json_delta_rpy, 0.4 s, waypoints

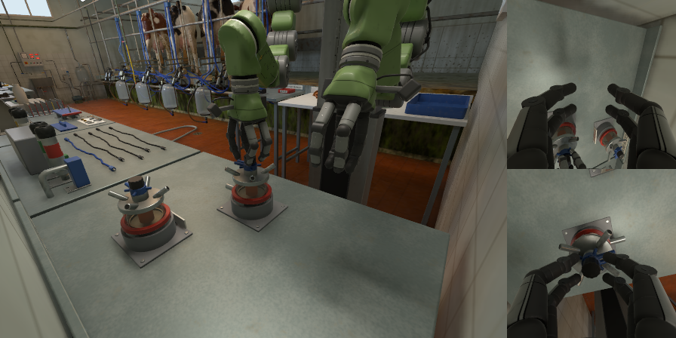R 532 2 160, -1 0 -100, -24 -97 0, 33, tips 18 -25 146, 18 25 147, -18 25 147, -18 -25 147. L 571 230 215, 41 2 -91, 91 2 41, 46, tips 19 31 147, 18 -30 147, -18 -31 146, -18 31 146. Base. Camera 928 365 383, -67 -60 -44, -65 76 -4

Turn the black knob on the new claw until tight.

{"right": {"position": {"x": -0.4, "y": 0.1, "z": -0.4}, "rotation": {"roll": 0.3, "pitch": -0.6, "yaw": 0.0}, "grip": 0.23, "thumb": {"thumb_x": 0.0, "thumb_y": 4.4, "thumb_z": 0.0}, "index": {"index_x": 0.0, "index_y": -4.4, "index_z": 0.0}, "middle": {"middle_x": 0.0, "middle_y": -4.6, "middle_z": 0.0}, "ring": {"ring_x": 0.0, "ring_y": 4.3, "ring_z": 0.0}}, "left": {"position": {"x": -0.5, "y": 1.0, "z": 0.4}, "rotation": {"roll": 0.0, "pitch": 0.4, "yaw": -0.1}, "index": {"index_x": 0.0, "index_y": -0.3, "index_z": 0.1}, "middle": {"middle_x": 0.0, "middle_y": 0.1, "middle_z": 0.1}, "ring": {"ring_x": 0.0, "ring_y": 0.5, "ring_z": -0.5}}, "base": {"forward": -0.2, "left": 0.1, "turn_left": 0.0}}
